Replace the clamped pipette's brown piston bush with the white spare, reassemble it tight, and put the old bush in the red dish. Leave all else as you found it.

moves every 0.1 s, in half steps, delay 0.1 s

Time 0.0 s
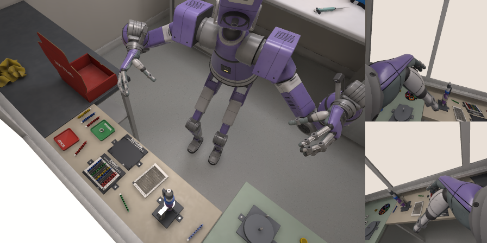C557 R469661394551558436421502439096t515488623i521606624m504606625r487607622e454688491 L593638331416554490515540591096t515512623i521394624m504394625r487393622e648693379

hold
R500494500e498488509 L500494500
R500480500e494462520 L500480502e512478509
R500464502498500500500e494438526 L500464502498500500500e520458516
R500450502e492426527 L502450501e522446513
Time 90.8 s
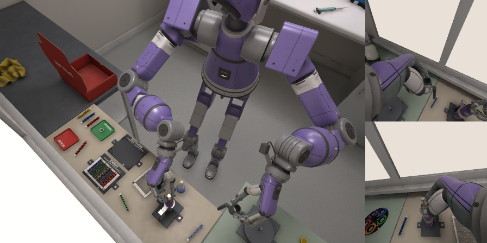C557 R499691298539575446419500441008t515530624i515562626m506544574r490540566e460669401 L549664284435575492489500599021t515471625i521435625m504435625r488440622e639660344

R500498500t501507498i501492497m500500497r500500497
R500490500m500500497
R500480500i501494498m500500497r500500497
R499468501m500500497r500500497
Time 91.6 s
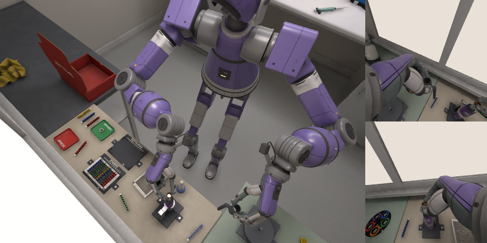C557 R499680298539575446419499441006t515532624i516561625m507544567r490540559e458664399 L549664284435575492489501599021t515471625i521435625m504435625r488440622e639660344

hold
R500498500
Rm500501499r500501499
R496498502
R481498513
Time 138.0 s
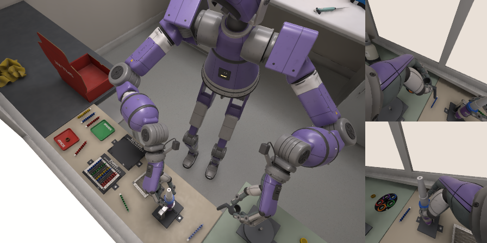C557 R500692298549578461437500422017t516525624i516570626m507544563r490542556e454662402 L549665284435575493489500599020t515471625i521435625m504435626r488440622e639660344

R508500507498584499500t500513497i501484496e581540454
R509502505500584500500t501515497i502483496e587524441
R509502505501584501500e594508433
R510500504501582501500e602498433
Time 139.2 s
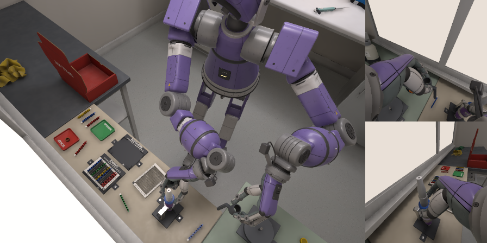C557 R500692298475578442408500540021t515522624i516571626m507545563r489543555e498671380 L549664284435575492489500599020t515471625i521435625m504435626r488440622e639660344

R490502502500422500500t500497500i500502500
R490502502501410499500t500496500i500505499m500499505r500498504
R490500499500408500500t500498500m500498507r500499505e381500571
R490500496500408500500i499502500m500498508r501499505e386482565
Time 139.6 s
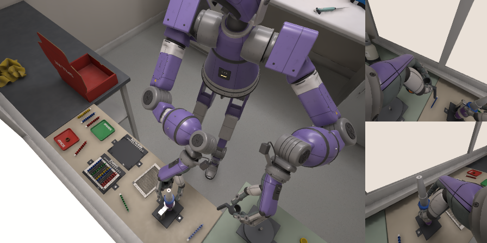C557 R500693298506578438400500491025t515519624i516573626m507545564r489543556e481675390 L549664284435575493489500599020t515471625i521435625m504435626r488440622e639660344

R491500495501406499500m500500506r501499505e396468560
R491500495501408499500m500501504r500499505e411454547
R493496493499408499500r500499504e422438528
R493498493500414497500e442434508
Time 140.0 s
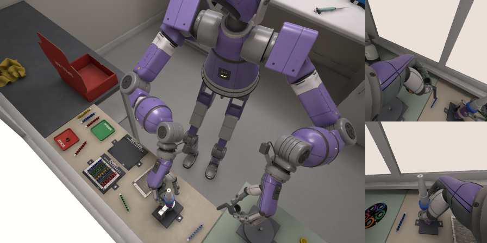C557 R500693298543579456427500431027t515518624i515575626m507543573r490541564e460669402 L549664284435575492489500599020t515471625i521435625m504435626r488440622e639660344

R492496491500424497500m500500501
R491496489500432497500
R492496488499434499500
R496496489499436499500
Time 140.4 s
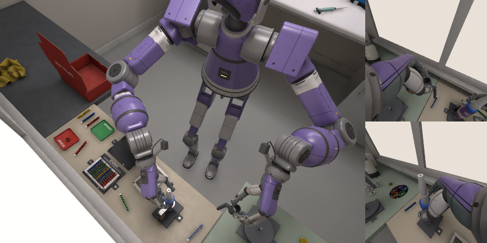C557 R499693298561578487477501403027t515518624i515575626m507544574r490541566e452657400 L549664284435575492489500599020t515471625i521435625m504435626r488440622e639660344

R501496490499434499500t500503500i500495500
R502498491499438499500t500505500i500493500
R504498493499446499500t500505500i500493500
R504498498500464500500t499505500i500498499
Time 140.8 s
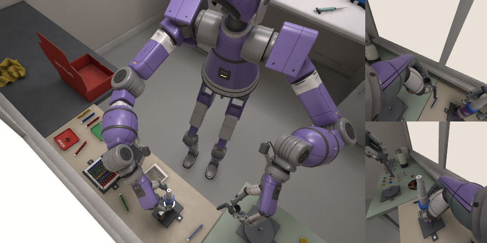C557 R499693297561578515523501403023t515520624i515572626m507544574r490541566e461653387 L549664284435575492489500599020t515471625i521435625m504435626r488440622e639660344

R501500501499486501500t499504500
R497500503500514503500t500505499i501491498
R496502504501538501500t502510498i502485497m500500497r500500497
R495502506501558501500t502515496i503480495
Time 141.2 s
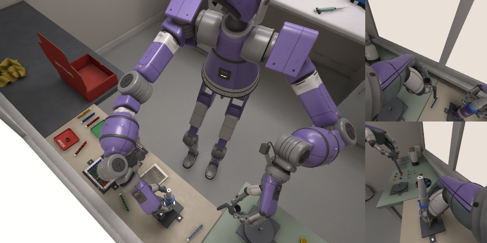C557 R500692297559578522534500406019t515523625i515570625m507544574r490541566e466651382 L549664284435575493489500599020t515471625i521435625m504435626r488440622e639660344

R495502509500568500500i502481495m500500497r500500497
R498502511499568499500m500500497r500500497
R501502511499566499500m500500497e468518554
R504502511500566500500m500500497r500500497e491532540
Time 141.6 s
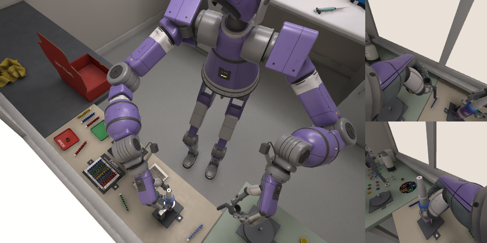C557 R499693298562578494490501401017t515524624i515569625m507544570r490541562e453655397 L549664284435575493489500599020t515471625i521435625m504435626r488440622e639660344

R504502511500572500500
R505502510500578500500t503513497m500500497r500501497
R506502508499580499500 Lt500490498m500503499
R506500508497582500500m500500497r500501498
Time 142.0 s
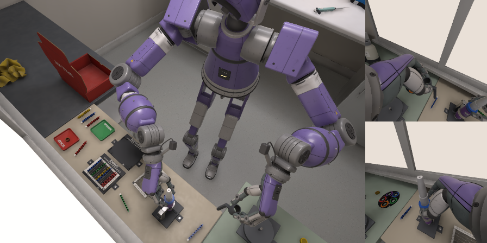C557 R500693298551578465443501418017t515525624i515570626m507544567r490541558e455664403 L549665284435575493489500599020t515471625i521435625m504435626r488440622e639660344

R506500508499584501500e574542461
R507500507500586500500e585530447
R510500504500584500500i503482495m500501498r500501499e589512435
R511500502500584500500e598500432
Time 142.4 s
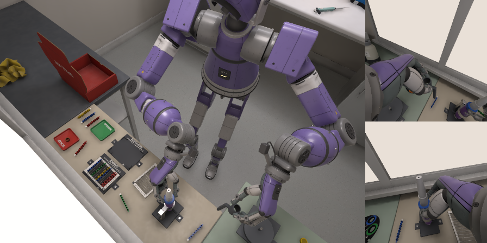C557 R500693298523578442407501464018t514524624i515569626m507544564r490542557e470673396 L549665284435575493489500599020t515471625i521435625m504436626r488440622e639660344

R511500499499584502500e609490431
R511500496499580502500e615486439
R510498495502570501500e606480449
R505500497502552501500t504511498i501488497e584480462
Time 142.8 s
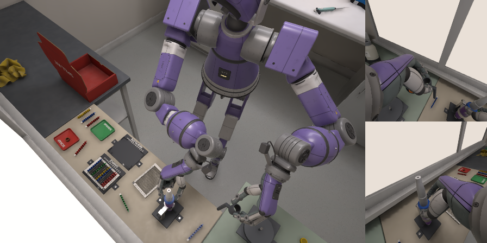C557 R500693299487578438402501521018t513524624i515568625m507545562r490543556e491672383 L549664284435575492489501599020t515471625i521435625m504436626r488440622e639660344

R503500497499532502500t501503500i500497500
R500500497499510501500t500499500i501501500
R496500499500482500500t500499500i501501500e469508510
R494500500500454500500t500498500i500501500
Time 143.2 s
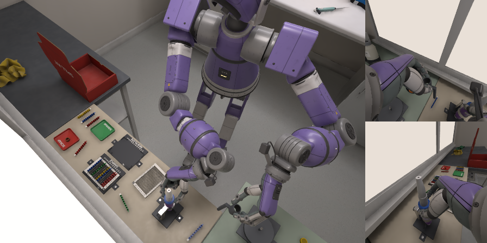C557 R500693298472578444410500544020t513523624i515570626m507545562r490543556e502669378 L549664284435575492489500599020t515471625i521435625m504436626r488440622e639660344

R490502502500430500500t500498500i500501500
R490502502500416500500t500496500i500504500
R490500499500410500500t500498500e384508571
R490500499500406500500t501499500m500499503r500499502e384490571
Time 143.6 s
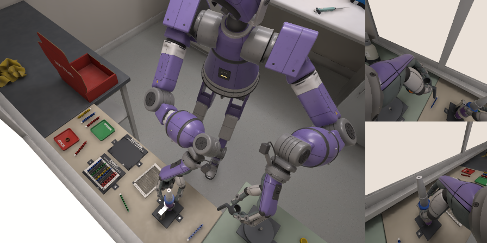C557 R500693298500578437400500501024t513520624i515572626m507545562r490543556e484675388 L549664284435575493489500599020t515471625i521435625m504436626r488440622e639660344

R491500498500408500500m500498507r500499505e395476565 Lt502490497
R493500496501408499500t502500500m499499509r500499505e406462553
R493498493501406499500r500499506e417446536
R493498493500410497500m500501505r500499505e434436517
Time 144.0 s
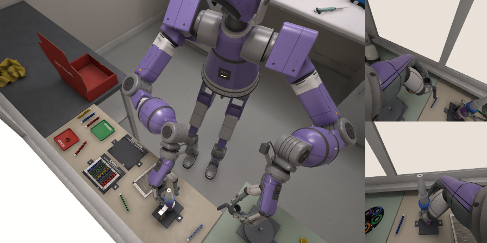C557 R500693298539579452422500437025t514519624i516575626m507543569r490542560e462670401 L549665284435575493489500599020t515471625i521435625m504436626r488440622e639660344

R491496492498422496500r500499504
R492496491500432497500
R494496489499436499500i499500499
R495496488499436499500
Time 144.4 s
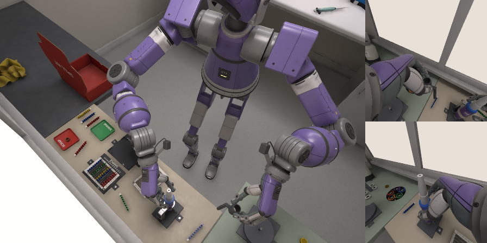C557 R500693299560578482470501405026t515519624i515576626m507544574r490540565e452658401 L549664284435575492489500599020t515471625i521435625m504436626r488440622e639660344

R498498490500434500500
R502498491500436500500t500504500i500496500r500500501
R504498493499440499500
R504498496499452499500t500504500
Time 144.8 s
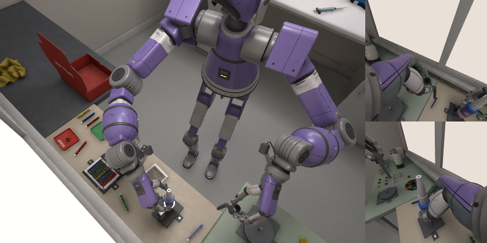C557 R499693297561578514521501402023t515521624i515573625m507544574r490540566e463653386 L549664284435575492489500599020t515471625i521435625m504436626r488440622e639660344

R503498500500472500500t500503500i500496500
Rt500503500i500496500
R497500500499498501500t500501500i500498500
Rt500507499i501493499m500500499r500500498
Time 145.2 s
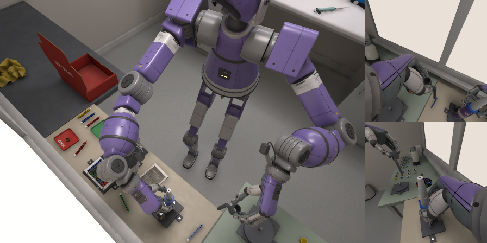C557 R500692298558577524538500408020t515523624i515572625m507544574r490540566e468650380 L549664284435575492489500599020t515471625i521435625m504436626r488440622e639660344

Rt501512497i502486497m500500497r500500497
Rt501514496i502485496r500500497
Rt501515496i502483496m500500497r500500497
Ri502484496m500500497r500500497
R497502500m500500497r500500497
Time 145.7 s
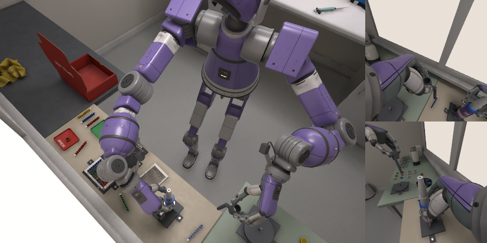C557 R500692297558578524538500408017t515525624i515570625m507544570r490540562e468650380 L549664284435575492489500599020t515471625i521435625m504436626r488440622e639660344

Rm500500497r500500497
hold
Rm500500497r500501497
hold
R497500500500502500500m500500497 Lt500490498
R496500502501518501500m500501498r500501499
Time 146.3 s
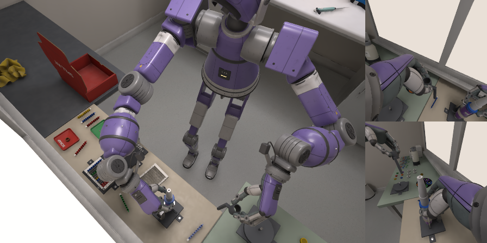C557 R499693297558578524538500408017t516525624i515570625m507544565r490541557e468650380 L549664284435575492489500599020t515471625i521435625m504436626r488440622e639660344

R496502504501536501500
R495502506500554500500
R495502509500566500500e430512579
R499502510500570500500e443508570
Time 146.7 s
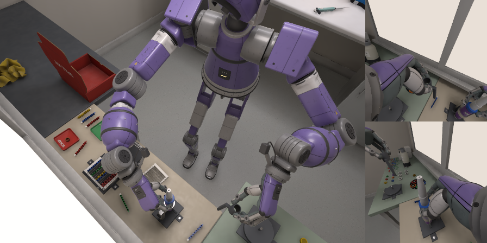C557 R499693297561578511517501401017t515525624i516570625m507545563r490542556e459654390 L549664284435575493489500599020t515471625i521435625m504436626r488440622e639660344

R501502508499566499500e469516553
R502502510499564499500
R502502510499568499500
R503502508499572499500
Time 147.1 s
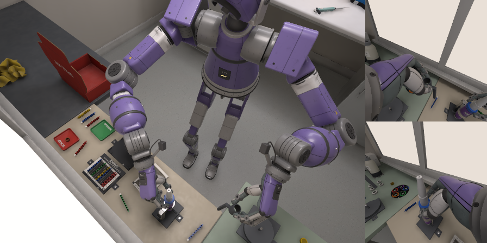C557 R499693298559578481469501405017t514525624i516571625m507545563r490542556e452657401 L549664284435575492489500599020t515471625i521435625m504436626r488440622e639660344

R506502505500578500500t504514497r500501499
R508500507500582500500
R509500505498586499500
R510500501497584500500e585536449
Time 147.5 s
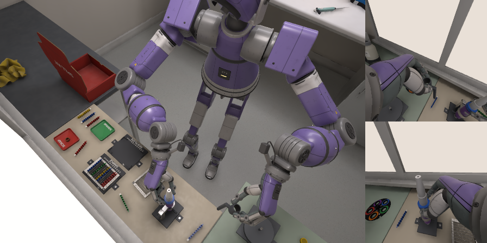C557 R499693299541578453425501434017t514525624i515570625m507545563r490543556e460668402 L549664284435575493489500599020t515471625i521435625m504436626r488440622e639660344

R510500501499582502500e585514437
R510500498500582500500t506515497e592502432
R511500496500584500500e606494431
R510500495499582501500e615488436
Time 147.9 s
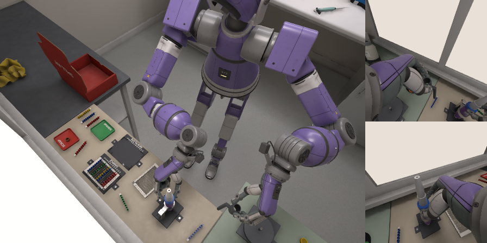C557 R500693299508578438401501488017t512524624i515568625m507545563r490543555e477673390 L549664284435575492489501599020t515471625i521435625m504436626r488440622e639660344

R508500494500572503500e606482447
R505498494501560501500t505514497i501489497e592478456
R503498497500538500500t502506499i500495499e562484475
R500500497499518501500t500499500i501500500
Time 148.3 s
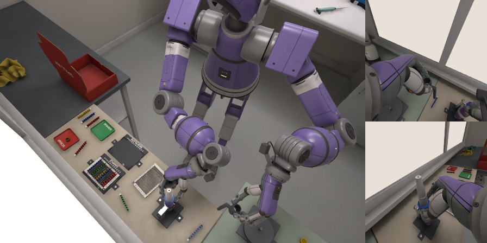C557 R500693299475578443409500541018t513524624i515569625m507545563r490543555e501670378 L549665284435575492489500599020t515471625i521435625m504436626r488440622e639660344

R496500499499490501500i501501500e482502505
R494500500500464500500t501498500i500501500
R492500501500438500500t501498500i500502500
R489502501500418500500t501497500i500503500
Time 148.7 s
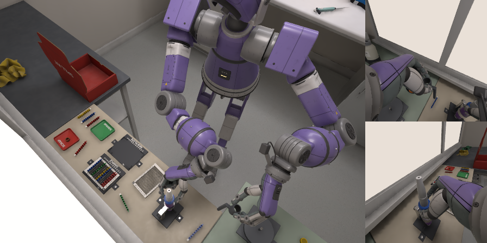C557 R500693298479578441406500534022t512521624i515570625m507545563r490543555e496671380 L549664284435575493489500599020t515471625i521435625m504436626r488440622e639660344

R489500501500410500500e381514571
R492500501501406499500e378496571
R494500498501408499500t501499500m500499502r500499502 Lt502490497
R493500496500406500500i500501500m500499506r500499505e400464559
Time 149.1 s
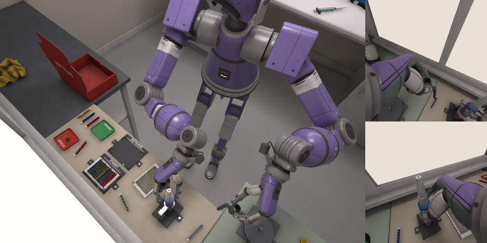C557 R499693298517578440404500472026t513519624i515573625m507545563r490543555e473674394 L549664284435575493489500599020t515471625i521435625m504436626r488440622e639660344

R493498493499404499500t502500500i500502500m500498507r500499505e409446545
R493498493500406497500m500499507r500499505
R493496493500416497500m499500505r500499505
R494494492500428497500r500499504
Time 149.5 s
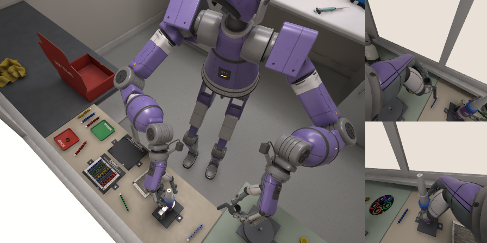C557 R500694299553579469449501414026t515518624i515575625m507543572r490541562e453661403 L549664284435575492489500599020t515471624i521435625m504436626r488440622e639660344

R494496492500436497500r500499503
R494498489499436499500
R496498489499436499500
R501496490499436499500t500502500i500498500m500500501
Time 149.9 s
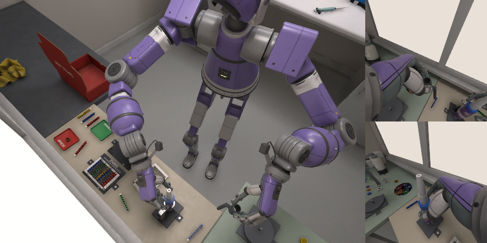C557 R499693298562578497495501400026t515518624i515575625m506543573r490540566e455655395 L549664284435575492489500599020t515471624i521435625m504436626r488440622e639660344

R504496493500440500500t500505500i500496500
R504498496500446500500
R504498498499464499500t500504500i499496500
Rt500503500i500501500
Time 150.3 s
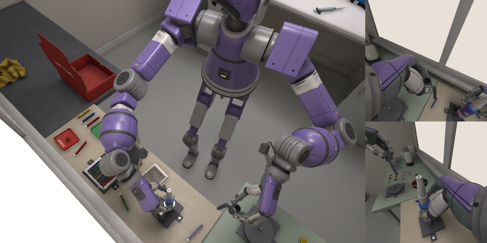C557 R499693298560578521532501405021t515522624i515573625m506543574r490540566e465651383 L549664284435575492489500599020t515471624i521435625m504436626r488440622e639660344

R496502502500516503500t500501500i500501500
R495502503500538503500t501504499i501494499m500500499
R496502507501556501500t501510498i501488498m500500497r500500497
R498502509500566500500t501514497i501484497e431508578
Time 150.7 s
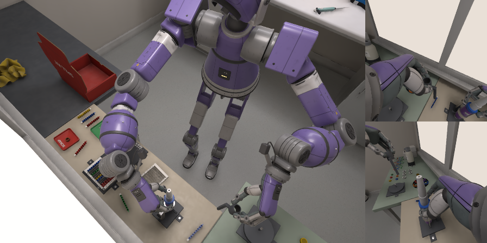C557 R499693298561578513520501402018t515524624i516572625m506543573r490540566e458654390 L549664284435575493489500599020t515471624i521435625m504436626r488440622e639660344

R502502510498566499500m500500497r500500497e449506564
R505500510499564499500t501515497i501485497m500500497r500500497e472516550
R505502510501564499500m500500497e492528536
R505502507501568499500t503513497i502484496m500500497r500500497
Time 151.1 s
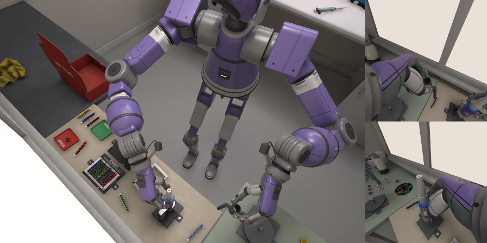C557 R499693298561578487479500402016t514526624i515571625m506543570r490540562e452655400 L549664284435575493489500599020t515471624i521435625m504436626r488440622e639660344

R505502507500572500500t504512497m501500497r500501497
R506502505500578500500
R507500504498582499500t505512497m500500497r500501498
R509500502500584500500e574546461 Lt500490498
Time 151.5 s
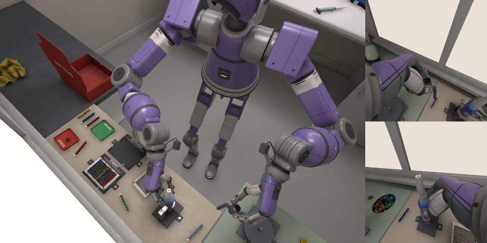C557 R499693299547578459434500425016t513527624i515571626m507543566r490541558e456665403 L549665284435575493489500599020t515471624i521435625m504436626r488440622e639660344

R509500502500584500500e584532447
R510500498500584500500t505514497m500501499r500501499e589516435
R510502498502584501500e598504429
R508502497502584501500e606494428
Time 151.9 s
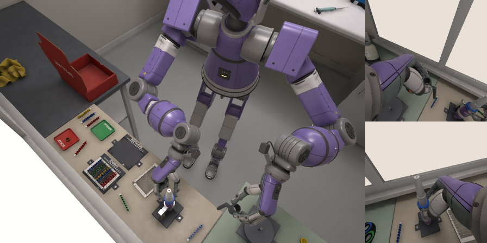C557 R500693299512577438402501482017t512525624i515569625m506544564r490542557e477673390 L549664284435575492489500599020t515471625i521435625m504436626r488440622e639660344

R508500497501584501500e616488435
R507500495501572501500t507515497i501487497m500501499r500501499e609482446
R504502496503556500500t506512498i501490498e588478460
R501502499503536500500t503505499i501496499r499500500
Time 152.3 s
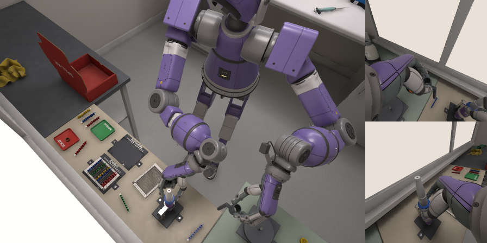C557 R500693299481577439405501530017t512525624i515569625m506545563r490543556e494671381 L549664284435575492489500599020t515471625i521435625m504436626r488440622e639660344

Rt499500500i501500500m500499501r500499501e531494490
R496500502501488501500t499499500i500501500e482506508
R493502502503462500500t500499500i500502500
R490504502503436500500t501498500i500502500
